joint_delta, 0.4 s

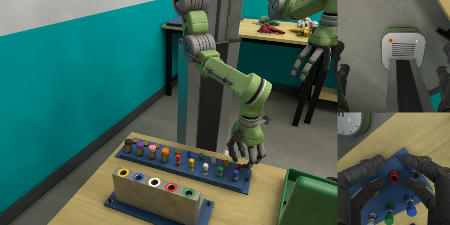R joints 0 -10 24 77 148 113 132, 429 -177 50, -2 8 -100, 98 19 -1, 22, tips 18 -19 146, 18 19 146, -18 19 146, -18 -19 146. L joints -18 -48 91 72 115 154 -137, 375 103 283, 0 0 -100, 0 -100 0, 126, tips 18 74 147, 18 -74 147, -18 -74 147, -18 74 147. Torso joints 784. Base. Camera 904 -634 595, -79 33 -51, 39 92 -1

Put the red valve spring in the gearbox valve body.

R500507484490517467513501t500500500i500500500m500500500r500500500 B500500500
